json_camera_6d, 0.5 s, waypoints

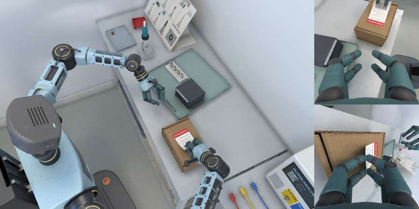R 153 186 1123, -33 -21 92, -29 -90 -31, 0, tips 19 -8 130, 19 5 131, -19 6 131, -19 -6 131. L 5 -22 1216, 51 76 41, -68 64 -36, 22, tips 19 19 131, 19 -19 131, -19 -19 131, -19 19 131. Base. Camera 1174, 0 -51 -86
{"right": {"position": [0.153, 0.186, 1.123], "rotation": [-0.899, 0.370, -0.232, -0.292, -0.904, -0.312], "gripper": 0.000, "thumb": [0.019, -0.008, 0.130], "index": [0.019, 0.005, 0.131], "middle": [-0.019, 0.006, 0.131], "ring": [-0.019, -0.006, 0.131]}, "left": {"position": [0.005, -0.022, 1.216], "rotation": [0.533, 0.096, -0.841, -0.678, 0.644, -0.356], "gripper": 0.022, "thumb": [0.019, 0.019, 0.131], "index": [0.019, -0.019, 0.131], "middle": [-0.019, -0.019, 0.131], "ring": [-0.019, 0.019, 0.131]}, "base": [0.000, 0.000, 0.000]}

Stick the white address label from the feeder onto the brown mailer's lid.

{"right": {"position": [0.154, 0.191, 1.128], "rotation": [-0.900, 0.372, -0.227, -0.311, -0.913, -0.264], "gripper": 0.000, "thumb": [0.019, -0.005, 0.129], "index": [0.019, -0.002, 0.127], "middle": [-0.019, -0.003, 0.126], "ring": [-0.019, 0.001, 0.128]}, "left": {"position": [0.097, 0.078, 1.156], "rotation": [0.530, 0.092, -0.843, -0.676, 0.646, -0.354], "gripper": 0.022, "thumb": [0.019, 0.020, 0.131], "index": [0.019, -0.019, 0.131], "middle": [-0.019, -0.019, 0.131], "ring": [-0.019, 0.020, 0.131]}, "base": [0.000, 0.000, 0.000]}
